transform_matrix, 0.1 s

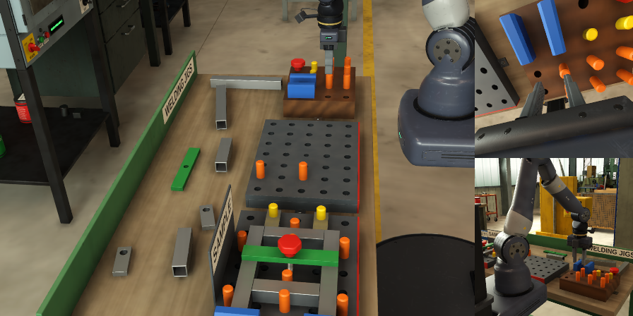R 364 -142 132, 0 1 -100, 0 -100 -1, 35. Base. Camera 315 1428 842, 17 -82 -54, -98 -17 -6
matrix: 1.000 -0.003 -0.004 0.364 -0.003 -1.000 0.009 -0.142 -0.004 -0.009 -1.000 0.132; gripper: 0.035
base: 0.000 0.000 0.000

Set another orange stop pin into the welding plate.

matrix: 1.000 -0.002 -0.005 0.364 -0.002 -1.000 0.000 -0.160 -0.005 0.000 -1.000 0.124
